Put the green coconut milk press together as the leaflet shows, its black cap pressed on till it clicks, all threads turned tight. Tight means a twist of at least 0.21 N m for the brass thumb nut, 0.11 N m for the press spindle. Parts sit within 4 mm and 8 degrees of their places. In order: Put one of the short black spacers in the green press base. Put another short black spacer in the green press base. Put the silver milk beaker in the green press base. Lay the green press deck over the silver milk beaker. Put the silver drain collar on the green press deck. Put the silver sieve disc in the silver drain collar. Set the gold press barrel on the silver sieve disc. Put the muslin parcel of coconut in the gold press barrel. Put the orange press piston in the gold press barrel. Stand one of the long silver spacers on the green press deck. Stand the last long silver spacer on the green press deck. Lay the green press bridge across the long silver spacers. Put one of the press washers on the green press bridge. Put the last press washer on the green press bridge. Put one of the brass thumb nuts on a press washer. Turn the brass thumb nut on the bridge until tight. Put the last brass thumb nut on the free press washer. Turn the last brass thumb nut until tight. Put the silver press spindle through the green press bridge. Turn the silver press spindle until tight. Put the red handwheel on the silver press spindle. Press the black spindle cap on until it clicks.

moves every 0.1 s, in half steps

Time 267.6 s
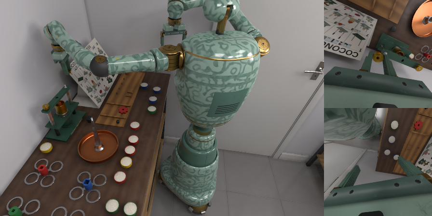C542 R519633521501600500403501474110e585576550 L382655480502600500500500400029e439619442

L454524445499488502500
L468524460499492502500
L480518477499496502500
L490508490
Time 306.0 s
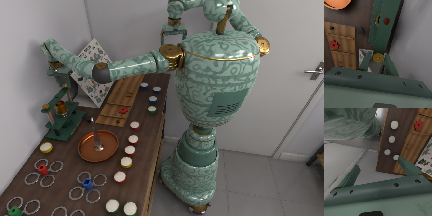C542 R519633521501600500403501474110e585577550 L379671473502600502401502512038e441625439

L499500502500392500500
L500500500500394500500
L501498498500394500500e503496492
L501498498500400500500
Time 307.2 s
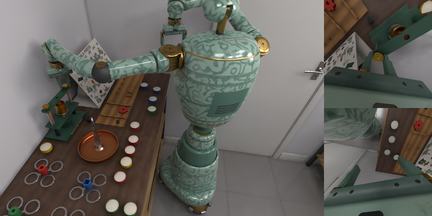C542 R519633521501600500403501474110e585577550 L378671473501600502414502450030e441623437

hold
hold
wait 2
Re502500501 L502500501500540500500e499510504
L503500500500572500500
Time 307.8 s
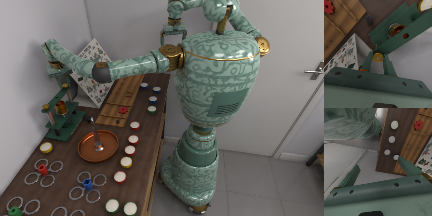C542 R519633521501600500403501474110e585577550 L379671473501600502408501461030e441624438

L502500501501556498500
hold
hold
hold
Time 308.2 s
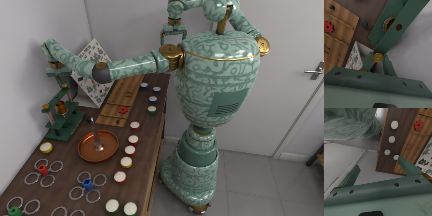C542 R519633521501600500403501474110e585577550 L379671473502600502401502485029e441624438

L502498501502542501500
L503498500502584501500
L503498500500600500500
Re502500501 L501498498500604497500e497510510
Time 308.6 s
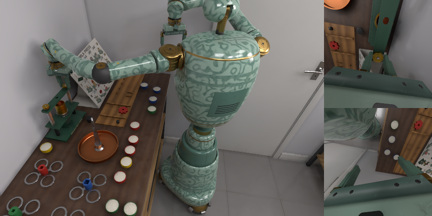C542 R519633521501600500403501474110e585577550 L379671473502600502403502523030e441625438

L501498498500604497500
L501498498500596500500
L501500498500562500500
hold
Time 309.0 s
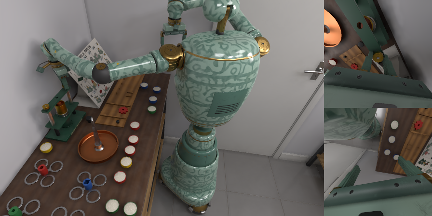C542 R519633521501600500403501474110e585577550 L379671473503600500442502582029e440626440

hold
L501500498500502500500
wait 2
L501500498500502500510
L503500500500502500508
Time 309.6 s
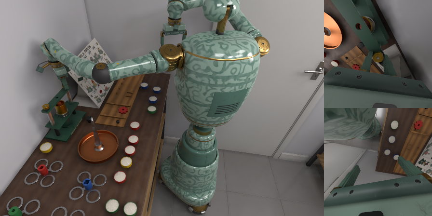C542 R519633521501600500403501474110e585577550 L379671473504600500444502583039e440626440

hold
L500498500
L500498500500492500500
L500498500500456500500
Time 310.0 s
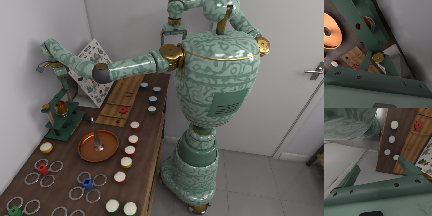C542 R519633521501600500403501474110e585577550 L379671473504600500444502583037e440626440

L502498501500418500500
L500500500500398500500e502500497
L500500500500394500500
L500498500500392500500
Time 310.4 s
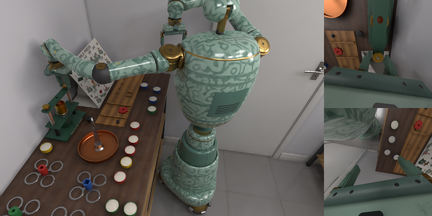C542 R519633521501600500403501474110e585577550 L379671473503600502404502528037e441625439

L500498500500394500500
L500498500500394500500e502494494
L500500500501394498500
L500500500501394498500
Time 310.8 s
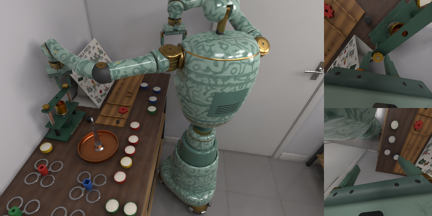C542 R519633521501600500403501474110e585577550 L378671473501600503413502452037e441624437

L500498500500394500500e502496494
L502498501500394500500
L503498500500400500500
L501500498500436500500
